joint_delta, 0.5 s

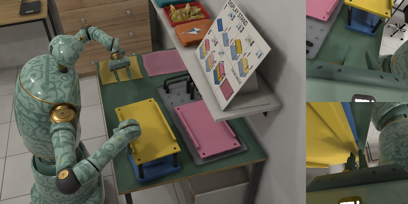R joints 104 93 -72 128 -72 92 -91, 392 -274 162, -7 69 -72, -99 -11 -1, 12. L joints 101 66 -73 136 119 -60 4, 451 105 148, 13 -73 -67, -98 -17 0, 53. Torso joints 126. Base. Camera 364 -1288 1237, 12 73 -67, 97 -22 -7

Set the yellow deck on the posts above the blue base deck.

R493505494504500485494488 B500500500
